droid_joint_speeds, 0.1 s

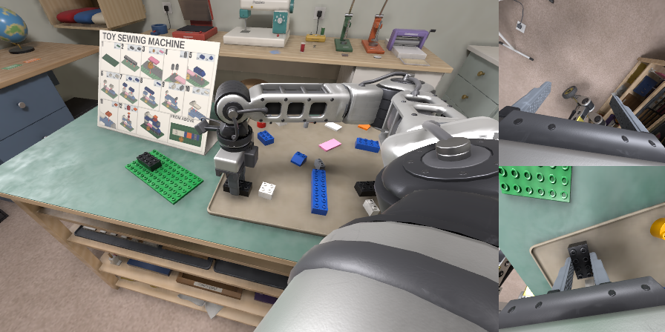R joints 57 71 -63 120 -100 92 21, 363 -305 24, 0 0 -100, 43 -90 0, 30. L joints 96 100 -85 113 -87 100 -120, 300 471 123, 0 0 -100, 72 -69 0, 110. Torso joints 327. Base. Head -47 42. Camera 97 -61 407, 51 -54 -67, -73 -68 0

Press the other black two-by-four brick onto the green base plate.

[0.28, -0.09, 0.19, -0.01, 0.26, 0.39, 0.05, 0.81, 0.00, 0.00, 0.00, 0.00, 0.00, 0.00, 0.00, 0.00, -0.001, 0.000, 0.000, 0.00, 0.00, 0.00]
